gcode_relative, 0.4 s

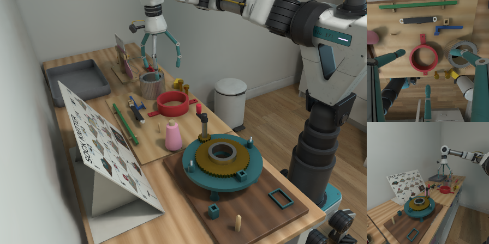R 429 -451 188, -1 1 -100, -61 -79 0, 128, tips 0 -70 200, 61 35 200, -61 35 200. Base. Camera 863 452 648, -41 -70 -58, -85 53 -5

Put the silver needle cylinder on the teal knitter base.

G91 G1 X-10.4 Y-90.5 Z-19.7 A-0.2 B-0.6 C-10.0 S128.3
